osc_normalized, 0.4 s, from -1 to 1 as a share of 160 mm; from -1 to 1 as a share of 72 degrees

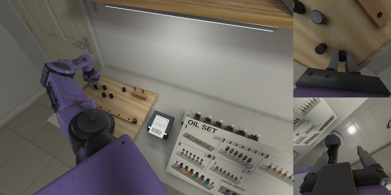R 310 -280 1242, 0 0 -100, 0 -100 0, 94. L 193 807 889, 0 0 -100, -85 53 0, 24. Base. Head 53 50. Camera 96 61 1538, 39 51 -77, 80 -60 0

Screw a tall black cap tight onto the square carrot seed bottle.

[0.000, 0.000, 0.000, 0.000, 0.000, 0.000, -1.00, 0.013, -0.024, 0.211, 0.000, 0.000, -0.042, 0.70, 0.000, 0.000, 0.000, 0.000, 0.000]
